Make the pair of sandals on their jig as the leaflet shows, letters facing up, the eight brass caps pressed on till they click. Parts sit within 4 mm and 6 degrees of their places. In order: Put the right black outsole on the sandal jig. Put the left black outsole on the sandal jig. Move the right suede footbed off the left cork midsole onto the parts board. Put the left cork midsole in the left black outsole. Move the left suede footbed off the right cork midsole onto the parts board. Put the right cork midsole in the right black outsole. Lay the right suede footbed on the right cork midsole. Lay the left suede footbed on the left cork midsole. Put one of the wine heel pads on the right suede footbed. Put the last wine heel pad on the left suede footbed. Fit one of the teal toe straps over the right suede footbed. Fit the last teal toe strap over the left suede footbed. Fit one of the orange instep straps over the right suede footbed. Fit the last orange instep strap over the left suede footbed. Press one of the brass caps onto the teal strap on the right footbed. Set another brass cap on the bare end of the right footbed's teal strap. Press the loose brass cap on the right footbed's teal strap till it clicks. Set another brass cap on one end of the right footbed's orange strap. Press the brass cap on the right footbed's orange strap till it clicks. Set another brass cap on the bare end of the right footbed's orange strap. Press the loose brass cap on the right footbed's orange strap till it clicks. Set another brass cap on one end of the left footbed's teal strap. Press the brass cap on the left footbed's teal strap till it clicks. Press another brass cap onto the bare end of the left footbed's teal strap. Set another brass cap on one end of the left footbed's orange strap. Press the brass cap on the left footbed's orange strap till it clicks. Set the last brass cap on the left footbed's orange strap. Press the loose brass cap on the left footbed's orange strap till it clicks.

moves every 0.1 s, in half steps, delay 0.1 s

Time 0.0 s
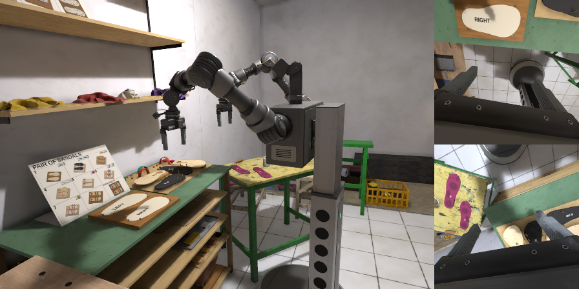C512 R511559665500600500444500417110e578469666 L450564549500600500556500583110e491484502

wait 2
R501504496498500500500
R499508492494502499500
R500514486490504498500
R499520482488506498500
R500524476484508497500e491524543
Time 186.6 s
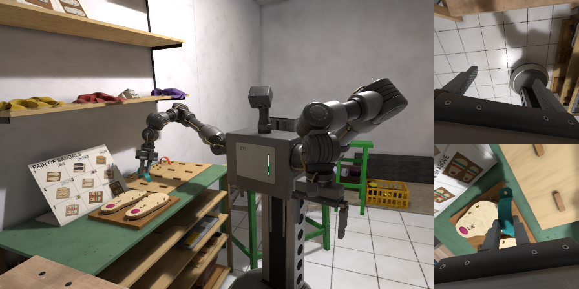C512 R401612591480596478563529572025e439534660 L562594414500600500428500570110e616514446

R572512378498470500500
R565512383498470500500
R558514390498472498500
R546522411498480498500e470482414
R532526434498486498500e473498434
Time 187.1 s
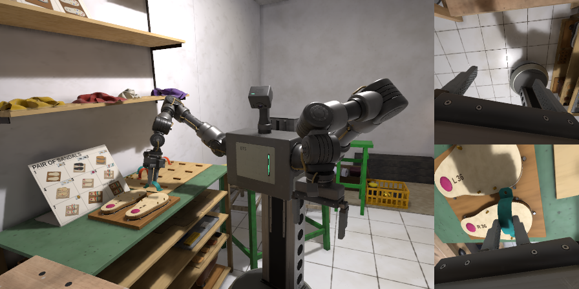C512 R418616562487596475543529586025e432523636 L562594414500600500428500570110e616514446

R516520464e483504467
R506508487e494502489
Re498502502
R502500500498500500500
hold
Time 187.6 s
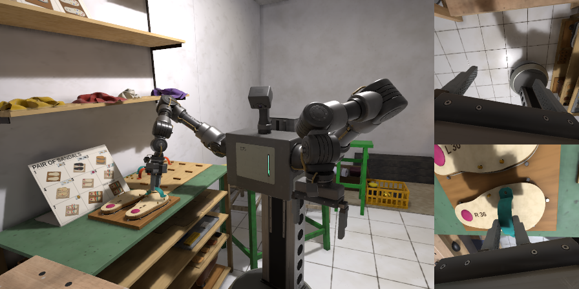C512 R420618557488596473541529586025e430523632 L562594414500600500428500570110e616514446

hold
R498504500
R496510499
R498514500
R498514500
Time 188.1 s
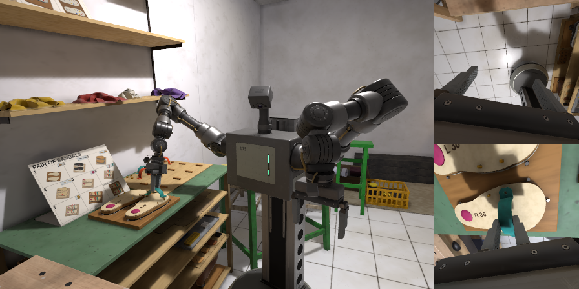C512 R420619557488596473541530586025e429524631 L562594414500600500428500570110e616514446

R500514500
R500514500
hold
hold
hold
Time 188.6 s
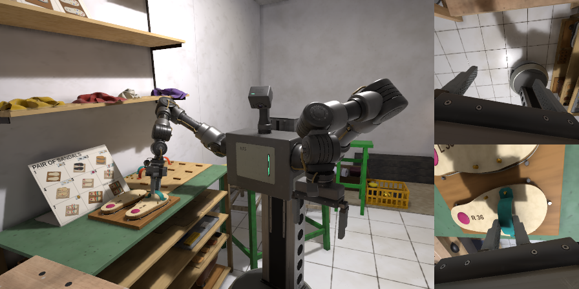C512 R420622557488596473541530586025e428526630 L562594414500600500428500570110e616514446

hold
hold
R500502500
R500504500500500502519
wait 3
R500498500
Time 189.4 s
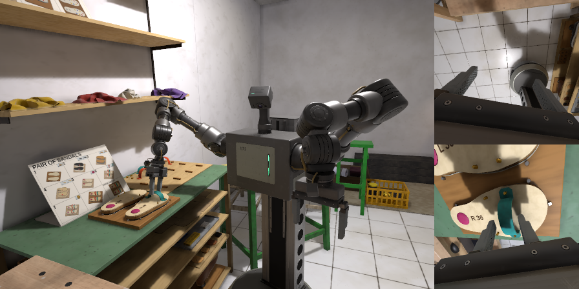C512 R420623557487595473541530586044e427526630 L562594414500600500428500570110e616514446

R500488500
R500474500
R502460500
R502452500
R500464500
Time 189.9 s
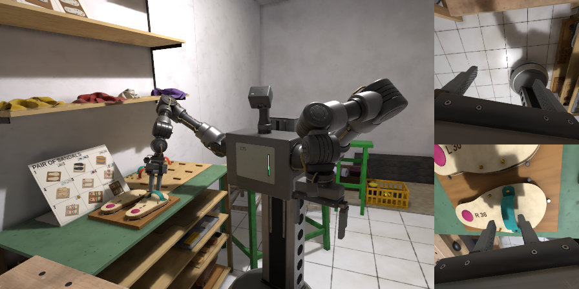C512 R420616557487595473541530586044e430522632 L562594414500600500428500570110e616514446

R500484500
hold
hold
hold
R489494527500508500503
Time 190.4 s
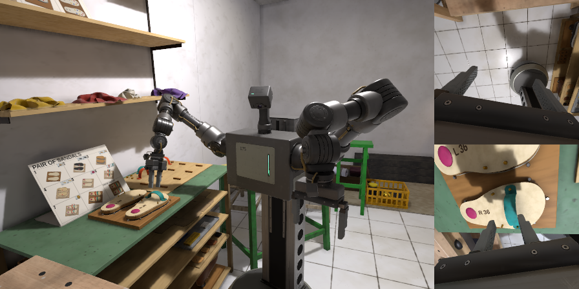C512 R420614557487595473541530586044e431521633 L562594414500600500428500570110e616514446

R478490557500516500500
R466494592500526500500
R459500611500534500500
R452504624500540500500
R449504629500544500500
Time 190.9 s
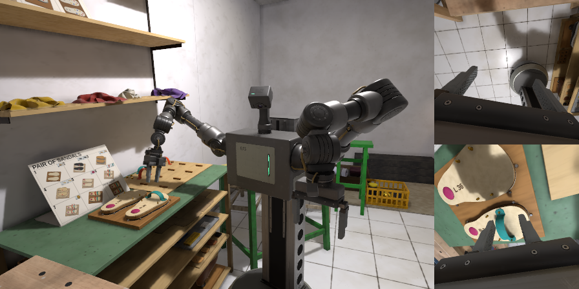C512 R410613582481595476562531572047e436531654 L562594414500600500428500570110e616514446

R449504629502544498500e539558592
R451504632502544498500e553526572
R451504634502544500500e560508561
R451502634502544502500e562500553
R451502634502544500500
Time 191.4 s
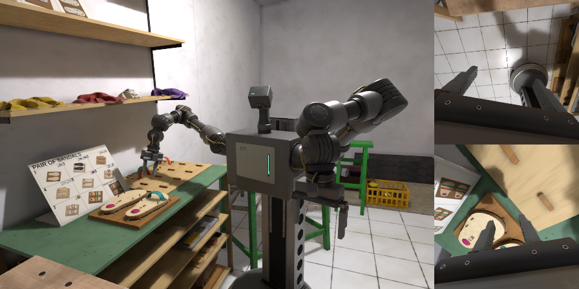C512 R399614610475595483582530549047e448540673 L562594414500600500428500570110e616514446

R450502636502544500500
R450504636502544500500
R450504636502544500500
R450502636502544500500
R450500636504544501500
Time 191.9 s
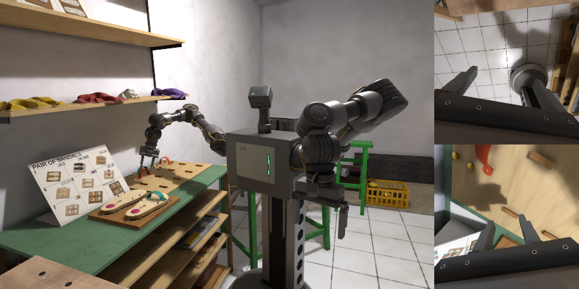C512 R387615642472596493594529516047e458539679 L562594414500600500428500570110e616514446

R450500636504544501500
R452502636502544500500
R453506634502544500500
R453510634502544500500
R456518626502542500500
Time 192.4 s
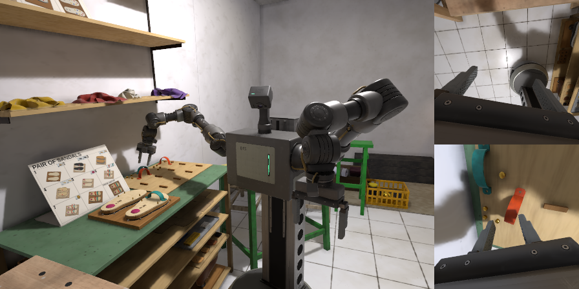C512 R374617677472596505593528478047e455541678 L562594414500600500428500570110e616514446

R460526617504540503500
R468532594504532503500
R476532567504522501500
R488520536502510500500
hold
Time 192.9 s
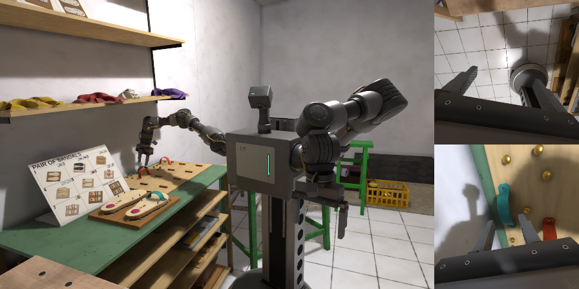C512 R368624694474596511588528461047e447548675 L562594414500600500428500570110e616514446

R499498504
hold
hold
R496514501
R491528505
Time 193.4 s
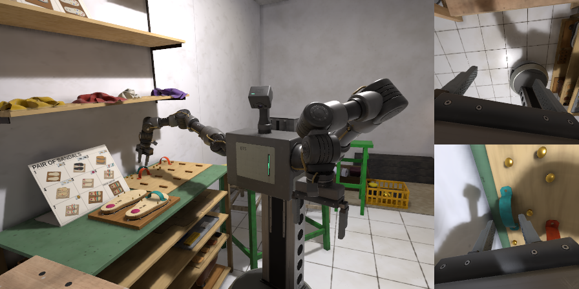C512 R367625694473596512587529461047e446548675 L562594414500600500428500570110e616514446

R489536504
R491532505
R495520503
hold
hold
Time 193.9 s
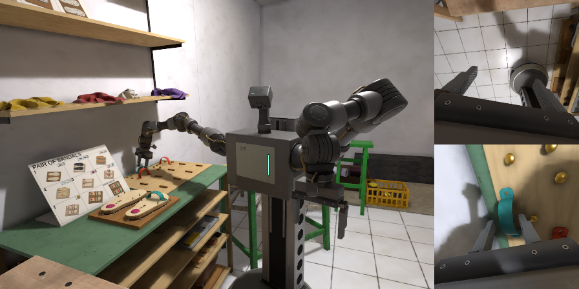C512 R366631695473596512587529461047e444552675 L562594414500600500428500570110e616514446

R500498498500500500460
R500500500500500500460
R500500500500500500460
R500500500500500500469
hold
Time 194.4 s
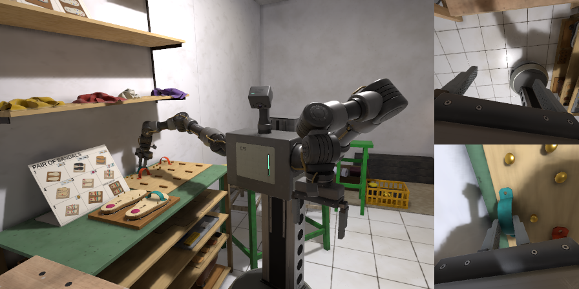C512 R366630695473596512587529461025e444552675 L562594414500600500428500570110e616514446

hold
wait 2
R501472492
R503442480500494500500
R507420450500480500500
R512420421500464500500
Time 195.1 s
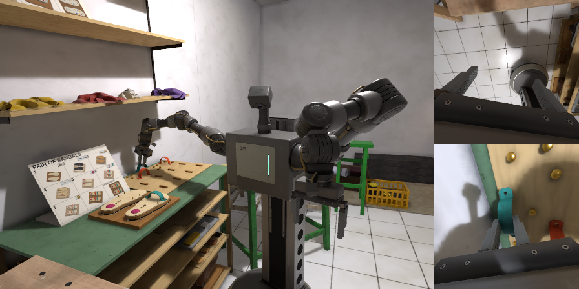C512 R366622691473596510589529466025e446547674 L562594414500600500428500570110e616514446

R516436395500454500500
R519458379498452500500
R519480367498450500500
R520494363498450500500
R520500361498450500500
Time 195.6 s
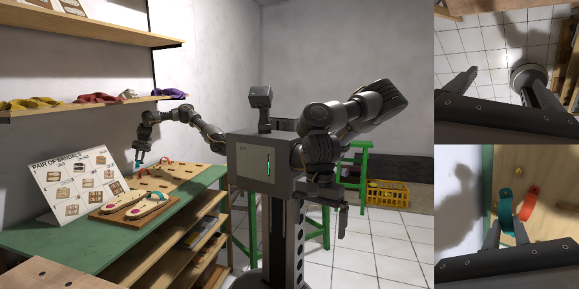C512 R371612662471596499595529504025e451539674 L562594414500600500428500570110e616514446

R522502362498450500500
R522504362498450500500
R522506362498450500500
R522508362498450498500
R522508362498450498500
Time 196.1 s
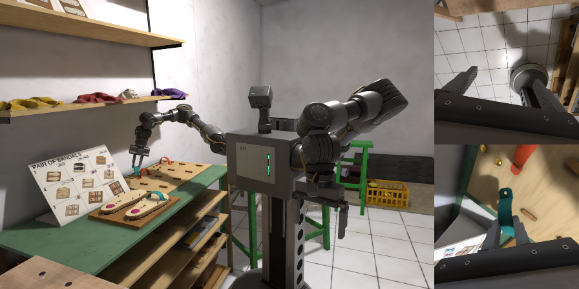C512 R377613625475596486584529546025e446539670 L562594414500600500428500570110e616514446

R522508360498450500500
R522508362498450500500
R524506362498450500500
R524506362498450500500
R523506368498454500500
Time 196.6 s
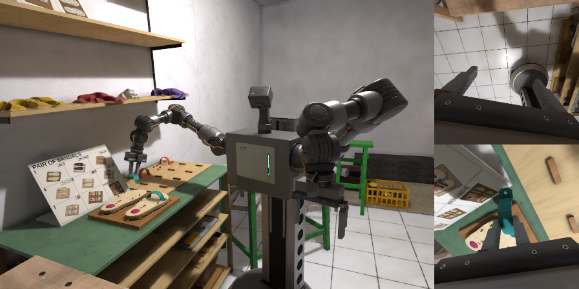C512 R382614595482596478561529574025e435536656 L562594414500600500428500570110e616514446

R521510378498456500500
R517516403498466500500
R510522431498478500500
R504516464496490499500
hold
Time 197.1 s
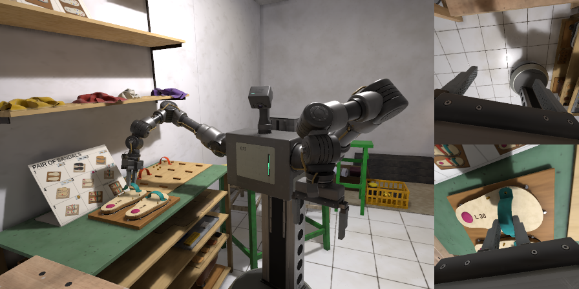C512 R385618573488596473541529586025e428532641 L562594414500600500428500570110e616514446

hold
hold
hold
R500504500502500502500
R500510500
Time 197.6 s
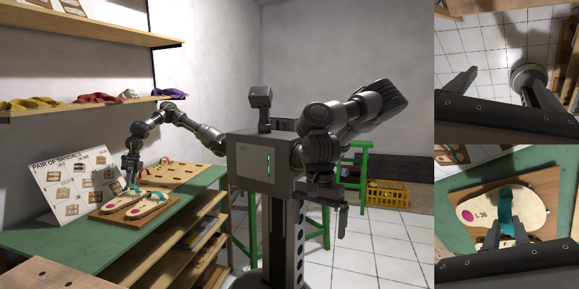C512 R385619573488596473541530586025e428532642 L562594414500600500428500570110e616514446

R500512500
R500512500
R500514500
R500514500
R500512500
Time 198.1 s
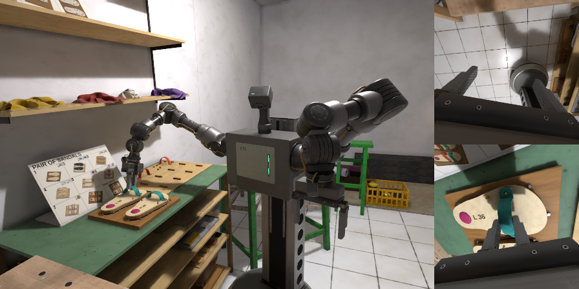C512 R385622573487596473541530586025e427534641 L562594414500600500428500570110e616514446

hold
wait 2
R500502500
R502504500500500500519
hold
hold
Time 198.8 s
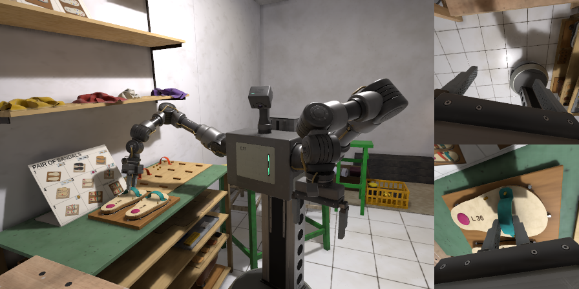C512 R386623573488595473541530586026e427534642 L562594414500600500428500570110e616514446

hold
R500498500
R500488500
R500474500
R500458500
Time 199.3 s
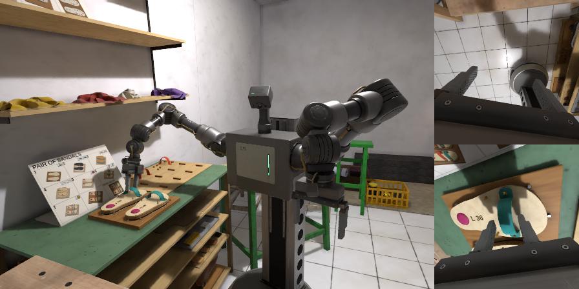C512 R386622573488596473541530586044e427533642 L562594414500600500428500570110e616514446

R500452500
R500464500
hold
hold
hold
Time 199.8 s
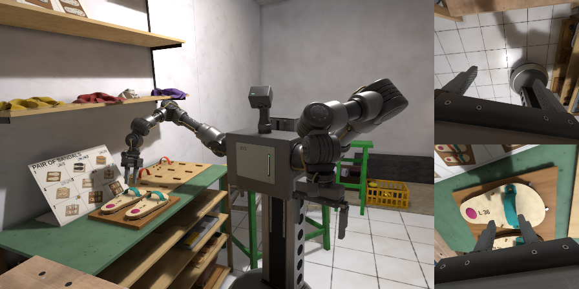C512 R386614573487595473541530586044e429530642 L562594414500600500428500570110e616514446

R500500500
R499498504500498500503
R497494528502488500500
R496492558504476503500
R492496592505462507500
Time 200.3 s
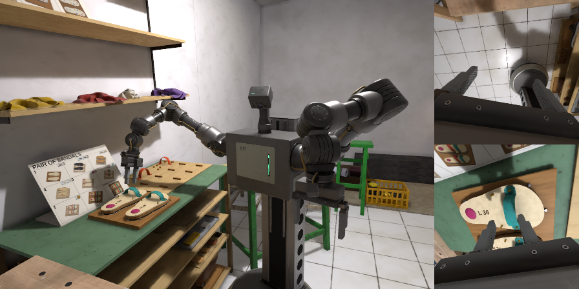C512 R385613579489596473534529590044e431531645 L562594414500600500428500570110e616514446

R490502616507450507500
R490508630511444508500e535506555
R489508634513440508500e537494543
R489508636513440508500e533486530
R488506638515440507500
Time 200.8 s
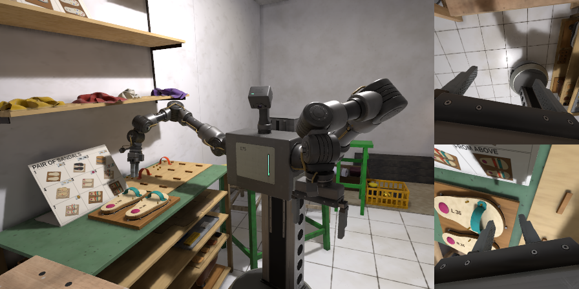C512 R383614606494597476493524597047e439532658 L562594414500600500428500570110e616514446

R488508640517440505500
R488508642517440505500
R488508640517440505500
R488506642519440505500
R487504634520444503500
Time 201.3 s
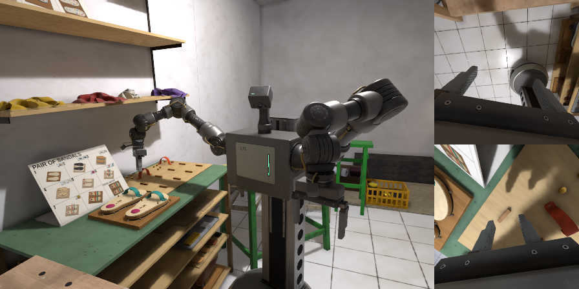C512 R380616640499599486445511583047e442527657 L562594414500600500428500570110e616514446

R488506626520448501500
R491508602516458501500
R493508578512468502500
R497506542508482501500
R499502518
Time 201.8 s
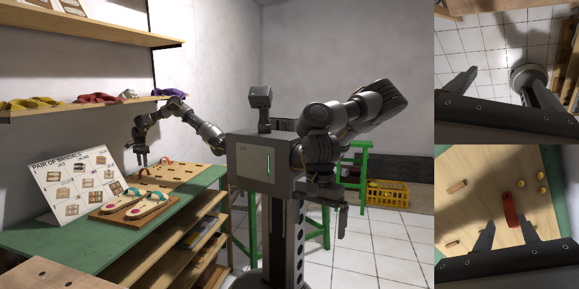C512 R377618666500600499418500558047e439526654 L562594414500600500428500570110e616514446

hold
hold
hold
R500516498
R500532498500498500500
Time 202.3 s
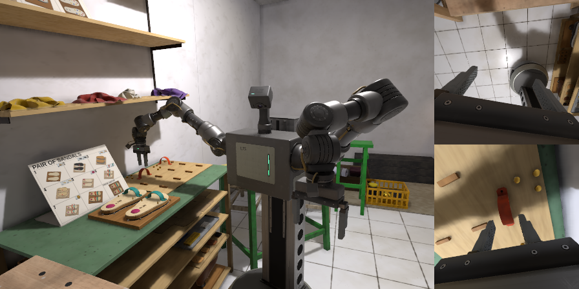C512 R377618667500600500418500557047e439527654 L562594414500600500428500570110e616514446

R501540496
R498534498
R500520498
R500508500
hold
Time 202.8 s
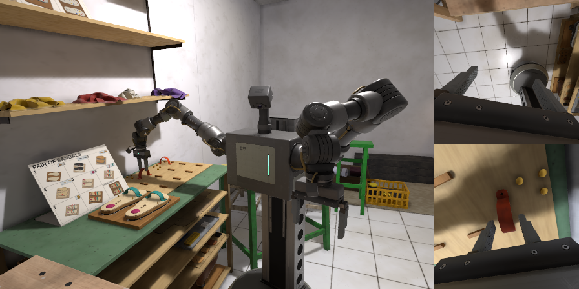C512 R377626666500600500418500557047e438530655 L562594414500600500428500570110e616514446

R500498500500500500460
R500500500500500500460
R500500500500500500460
R500500500500500500471
hold
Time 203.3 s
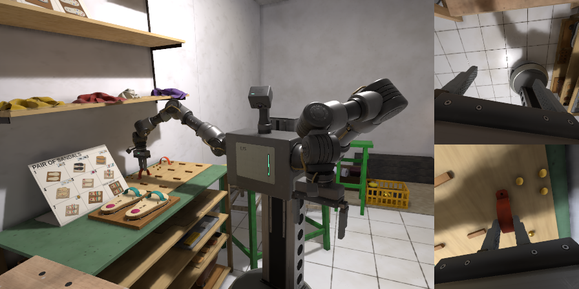C512 R377626666500600500418500557025e438530655 L562594414500600500428500570110e616514446

hold
R504474490
R508452475500504500500
R518444444500518500500
R529454414500530500500
R535466390500538500500
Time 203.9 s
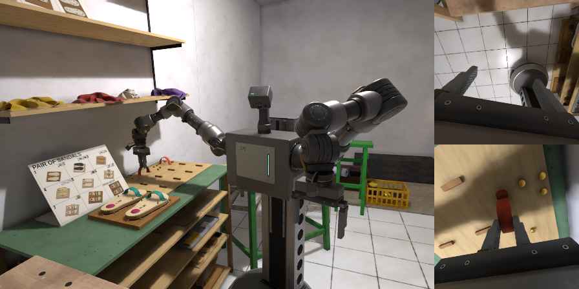C512 R380617656500600501424499565025e442523653 L562594414500600500428500570110e616514446

R537474381498540500500
R539480379498542498500
R539480379498542498500
R539480379498544500500
R538478377498544500500
